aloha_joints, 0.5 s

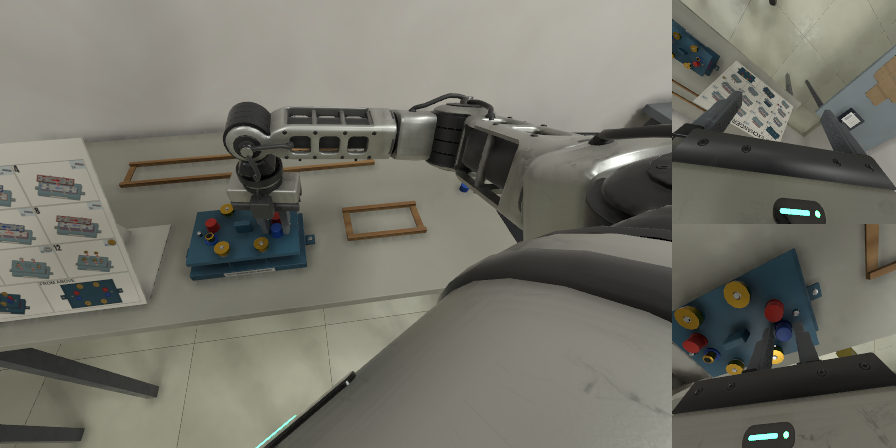R joints 60 36 -71 101 -114 94 97, 433 -142 902, 0 0 -100, -61 -79 0, 29. L joints -21 142 38 63 132 -113 10, 411 368 1353, 0 0 -100, 0 100 0, 110. Torso joints 463. Base. Head -36 52. Camera 101 -44 1329, 50 -36 -79, -59 -81 0
[-0.374, 2.472, 0.671, 1.103, 2.309, -1.976, 0.170, 1.00, 1.047, 0.628, -1.240, 1.755, -1.981, 1.646, 1.701, 0.26, 0.463, 0.000, 0.000, 0.000, -0.630, 0.909]

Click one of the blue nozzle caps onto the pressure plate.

[-0.374, 2.472, 0.671, 1.103, 2.309, -1.976, 0.170, 1.00, 1.082, 0.634, -1.241, 1.773, -1.947, 1.667, 1.715, 0.26, 0.463, 0.000, 0.000, 0.000, -0.630, 0.909]
